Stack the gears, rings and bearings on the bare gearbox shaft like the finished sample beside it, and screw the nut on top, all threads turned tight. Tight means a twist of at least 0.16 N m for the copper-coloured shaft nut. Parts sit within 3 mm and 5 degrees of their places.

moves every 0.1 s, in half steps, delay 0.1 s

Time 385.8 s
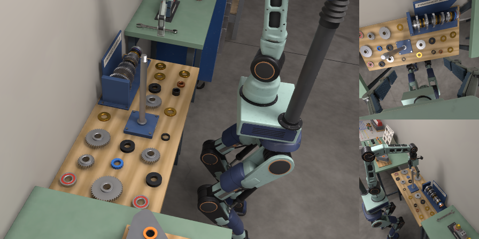C543 R501677570499600500511500599138e586600545

hold
B497503504
B489509515
B479516530
B470523542
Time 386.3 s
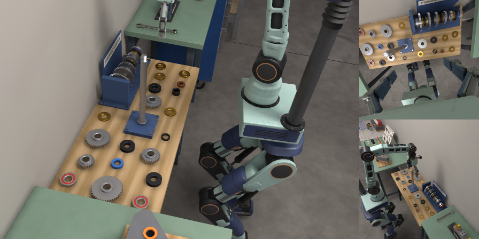C543 R503677564500600500508500600138e587600542

B464527549
B463528551
B466525547
B474520537
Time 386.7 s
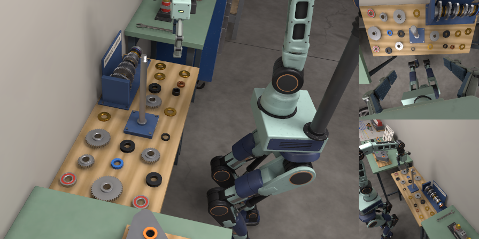C543 R515676535499600500493500600138e601600527

B483513524
B493506510
hold
hold
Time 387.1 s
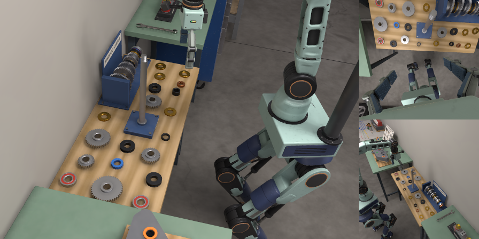C543 R521676524499600500487500599138e609600520

hold
hold
hold
R495504487500500500460
R490506471499498502460
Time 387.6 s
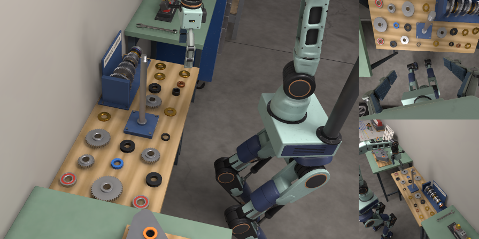C543 R520677524499600500488500599138e608600520

R485508453500496504460
R482512440500494509460
R476514424498490514460
R472514415496486518466
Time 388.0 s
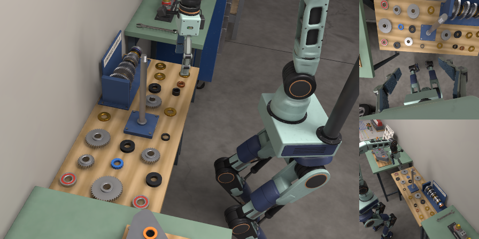C543 R518679515496600500485500599108e608600519

R470516410494482522500
R467516407492480525500
R467514407491478527500
R466514404491478529500
